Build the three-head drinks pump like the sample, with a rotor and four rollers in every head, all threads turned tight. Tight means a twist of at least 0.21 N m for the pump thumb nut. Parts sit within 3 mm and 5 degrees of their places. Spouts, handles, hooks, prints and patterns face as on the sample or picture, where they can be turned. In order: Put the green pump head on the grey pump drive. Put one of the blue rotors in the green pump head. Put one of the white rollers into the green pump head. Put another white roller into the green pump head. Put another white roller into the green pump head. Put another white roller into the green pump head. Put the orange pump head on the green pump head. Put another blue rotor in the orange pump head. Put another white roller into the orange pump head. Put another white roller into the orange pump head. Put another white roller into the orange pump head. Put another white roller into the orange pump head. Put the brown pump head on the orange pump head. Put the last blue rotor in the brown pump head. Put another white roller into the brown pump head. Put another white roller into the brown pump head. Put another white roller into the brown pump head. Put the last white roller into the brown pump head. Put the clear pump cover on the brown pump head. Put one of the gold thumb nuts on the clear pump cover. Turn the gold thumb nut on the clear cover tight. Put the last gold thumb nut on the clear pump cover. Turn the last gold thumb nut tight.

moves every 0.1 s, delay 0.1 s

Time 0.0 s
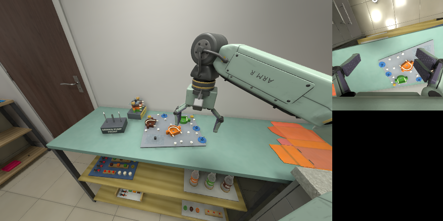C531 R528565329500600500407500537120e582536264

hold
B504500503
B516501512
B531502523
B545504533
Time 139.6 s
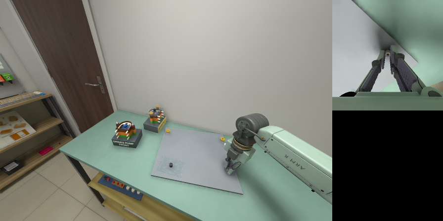C531 R573620324500600500550500414011e596568237

hold
R497490501
R491480503
R476477508
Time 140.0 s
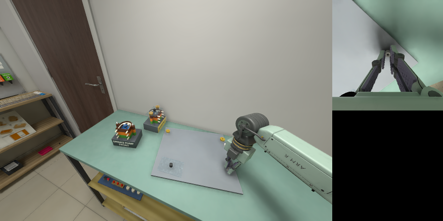C531 R572618324500600500550500414010e596567238

R461478514
R451480517
R451482517
R449483518e491484541
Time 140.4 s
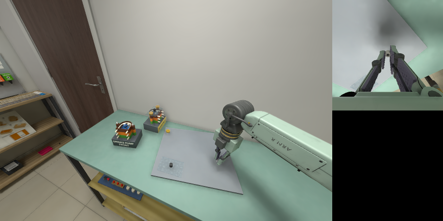C531 R558609329500600500550500414010e595560248

R451484517
R449485518
R449485518
R449486518
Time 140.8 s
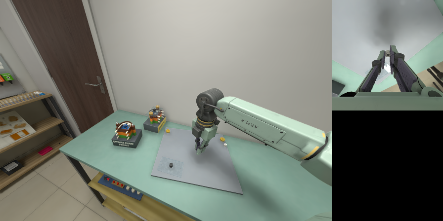C531 R536602337500600500550500414010e589552265

R449486518e479495546
R449487518e478504549
R449488518e473498545
R449488517e468490539
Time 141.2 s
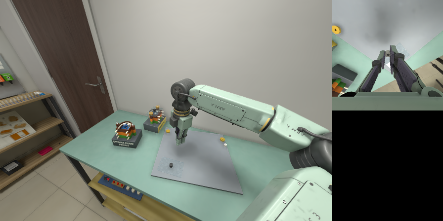C531 R514596345500600500550500414010e580548285

R449488517e465496541
R449489518e464504542
R449490519e461501538
R449490518
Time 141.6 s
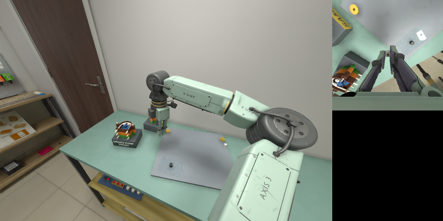C531 R491591352500600500550500414010e565546303

R448490518
R448491518
R449493518
R448494518
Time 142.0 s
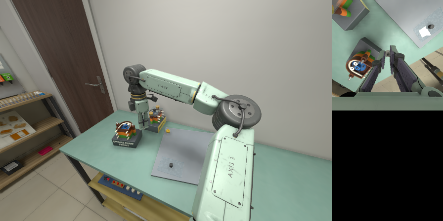C531 R469586360501600500550499414010e545543316

R448496519
R452501518
R457507516
R471513511
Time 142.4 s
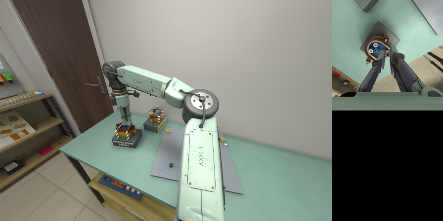C531 R447585368501600500550499414010e523543323

R488515505
R499510502
hold
R500501500
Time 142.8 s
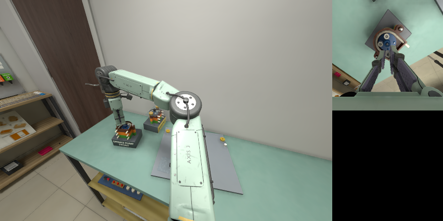C531 R439590371500600500550500414010e515546326

hold
R501501500
R501504500e503506502
R501508500500499500500
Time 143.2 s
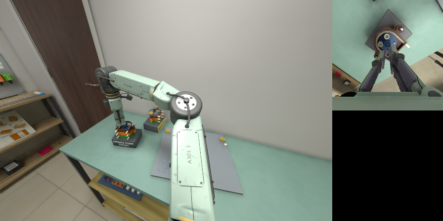C531 R439590370500600500550500414010e516546326

R501509501
R500508500
R500505500
hold
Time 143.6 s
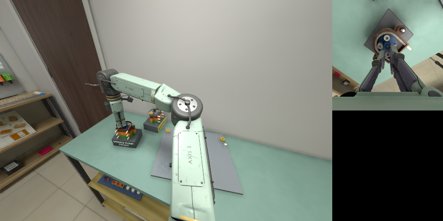C531 R439594371500600500551500414010e517548327

hold
hold
R500500500500500500506
hold
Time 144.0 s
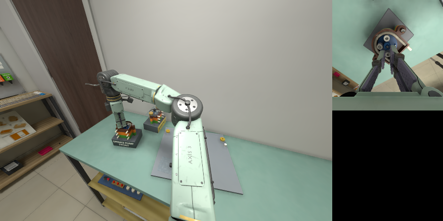C531 R439594371500600500551500414011e517549327

hold
hold
R501494500
R502482500
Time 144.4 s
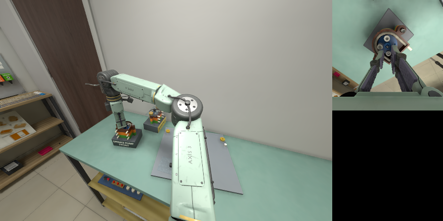C531 R440594371500600500551500414017e517549327

R511476499500500500504
R524480498
R539487498
R551494496
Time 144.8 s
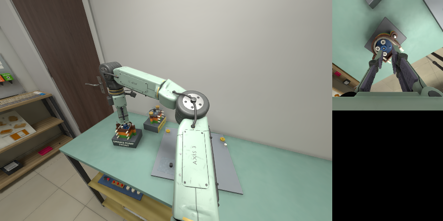C531 R447585370500600501551500414021e520545324

R555500496
R556503496
R556505496
R558507496
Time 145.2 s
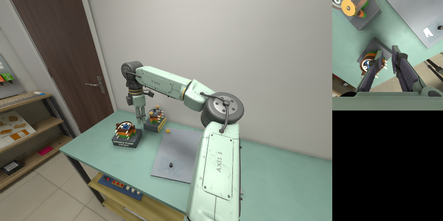C531 R470585368500600501551501414021e540544318

R556509496e541510480
R557510496
R555510497
R555510497
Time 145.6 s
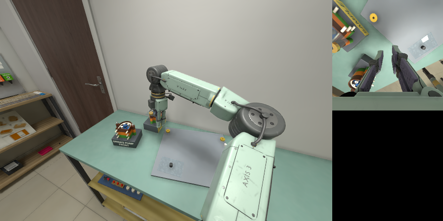C531 R495589367500600501551501414021e559547309

R556511496
R556512496
R555512496
R554513496e524514476
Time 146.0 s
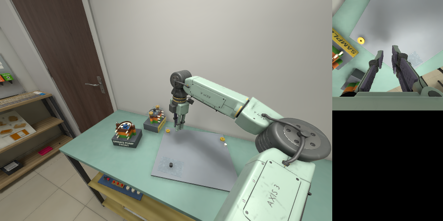C531 R519594365500600501551501414021e573551297

R554513496e522515477
R555514496
R555514496
R555515496
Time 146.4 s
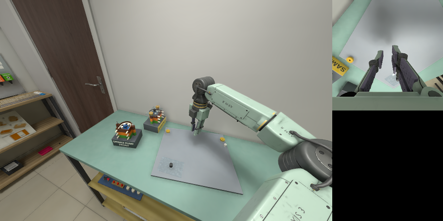C531 R543600363499600500551500414021e583558286

R554515497
R555517496
R554518496
R552518497
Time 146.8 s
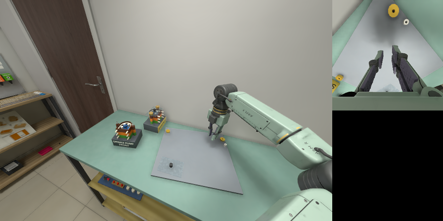C531 R566607362499600500551500414021e589563277

R547519497
R534518498
R521514498
R510506499
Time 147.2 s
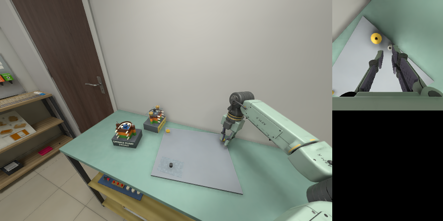C531 R584615360499600500551500414021e592567272

hold
hold
hold
hold
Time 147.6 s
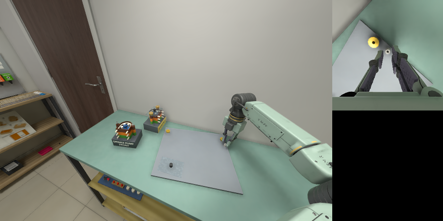C531 R585616360500600500551500414021e592568271

R499506501
R499511501
R500511500
R500508500500500500488
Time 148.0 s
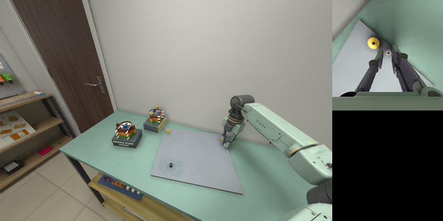C531 R585619361500600500551500414021e593569271

R500505500
hold
hold
hold
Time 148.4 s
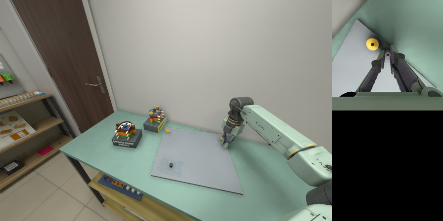C531 R585620361500600500551500414011e593570271

hold
R500500500500500500497
R500500500500500500497
R500500500500500500497
R500500500500500500497
R499494500500500500497
R496485500500500500497
R483477501500500500497e497492505
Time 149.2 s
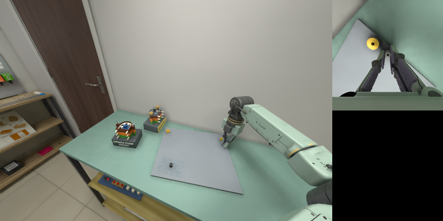C531 R585619361500600500551500414011e593570271

R465476502500500500497
R453478503500500500497
R448479504499500500504
R448481504
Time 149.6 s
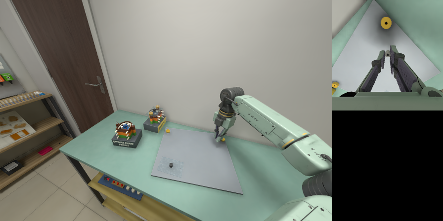C531 R569608362501600501551500414011e591565274

R447482504
R447483503
R447484503
R447485503
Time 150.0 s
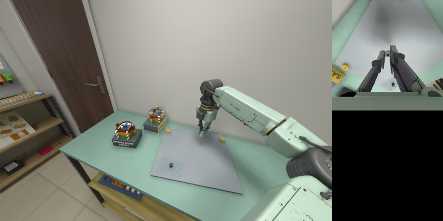C531 R546601363500600500551499414011e586559283

R448485504
R446485504e479490526
R446486504e477491526
R446487504e475489525
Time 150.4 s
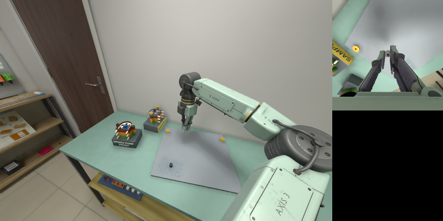C531 R523594365500600500551499414011e577553293

R445486504e472488525
R445487503e470489525
R445488503e468490524
R446489504e466490523
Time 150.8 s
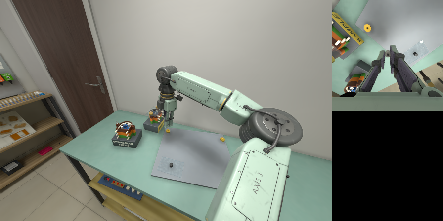C531 R499588366500600499551499414011e565548304

R447490504e464491522
R445491504e461493521
R444493504e458494520
R444495504e457496519
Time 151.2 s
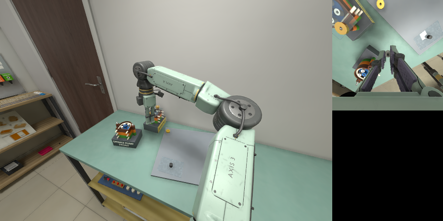C531 R476584368500600499551499414011e549544314

R444497504e455497517
R448502503e458500514
R453508503e463504512
R467514502e476507509
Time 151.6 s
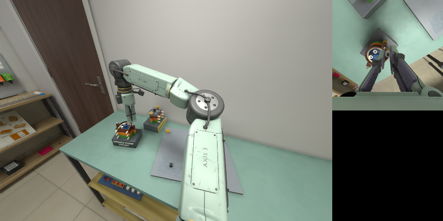C531 R453584369501600499551499414011e529543322

R484518501
R495515501
R500507501
hold
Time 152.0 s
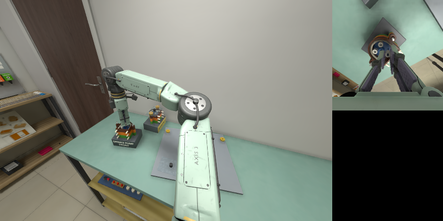C531 R446590370500600500551500414011e522546325

hold
hold
R500504499
R500508499
R500509500
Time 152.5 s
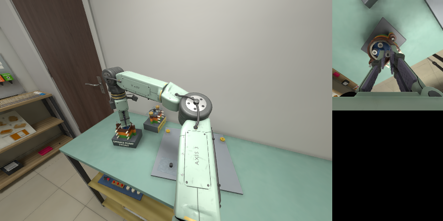C531 R446592369500600500551500414011e523546325

R500507500
R500504500
hold
hold
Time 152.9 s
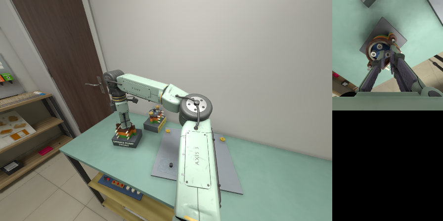C531 R446594369500600500551500414011e523548325

hold
R500500500500500500510
R500500500500500500506
hold
hold
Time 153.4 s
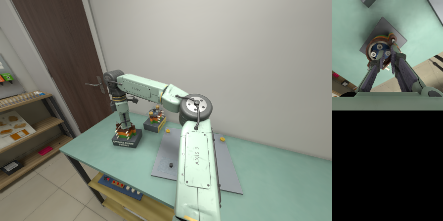C531 R446594369500600500551500414017e523548325

R500494500
R501483499
R506479495501500500508
R514483490
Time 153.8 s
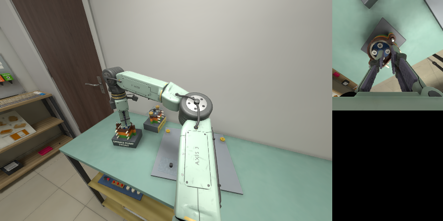C531 R446590369500600500551500414017e523546325

R525491484
R536499477
R542505472499499500500
R544510471e548505481
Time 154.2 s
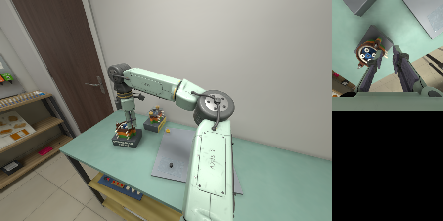C531 R458587361500600501551501414025e534543320

R544514471e548508479
R542516472e545508477
R542517472e544510474
R542519472
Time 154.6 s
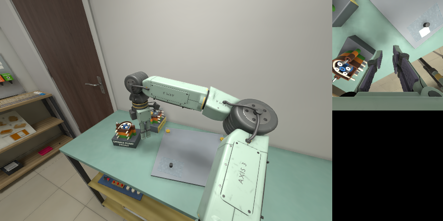C531 R477593349500600501552501415025e555545310

R542522473499499500500
R540522474
R540525473
R537527475e531520468
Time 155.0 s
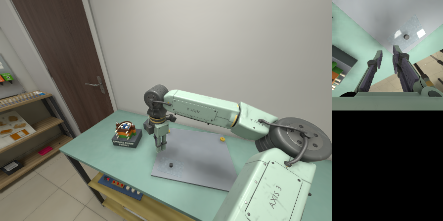C531 R495602337499600501553501415025e573551297

R530527480499499499500e525521474
R521525486
R511518492
R505509497
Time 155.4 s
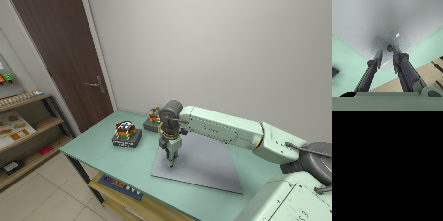C531 R506613329500600500553500415025e584559285

hold
hold
hold
R499505500
R499511500
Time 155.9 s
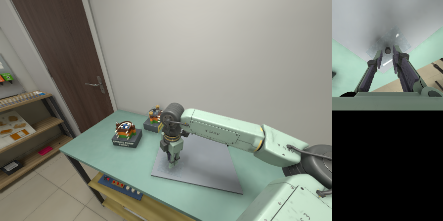C531 R507614329500600500554500416025e585560284

R500514500
R500513500500500500483
R500509500
R500504500
